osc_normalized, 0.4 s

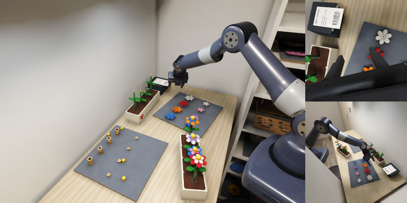R 735 -140 144, 38 -32 -87, -69 -72 -4, 65. Base. Camera 86 654 733, 60 -56 -57, -68 -73 -1

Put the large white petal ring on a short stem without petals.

[-0.152, -0.276, -0.271, 0.032, 0.043, -0.460, -0.18, 0.000, 0.000, 0.000]
